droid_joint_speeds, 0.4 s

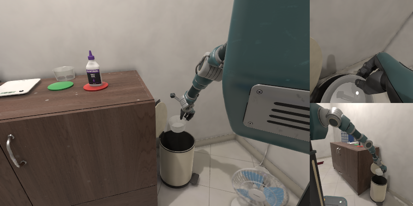R joints 43 45 -123 25 -122 21 -32, 436 -652 510, 33 -5 -94, -14 -99 1, 0, tips 16 40 124, 22 53 125, 5 53 125, -13 49 122, -28 50 110. Torso joints 630. Camera 84 288 1119, 46 -77 -45, -86 -50 -2

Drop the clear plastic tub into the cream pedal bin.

[0.01, 0.02, 0.02, 0.04, -0.04, 0.02, 0.02, 1.00, 0.000, 0.000, 0.000, 0.000, 0.000, 0.000, 0.000, 0.000, 0.000, 0.000, 0.000, 0.000, 0.000, 0.000, 0.000, -0.088]
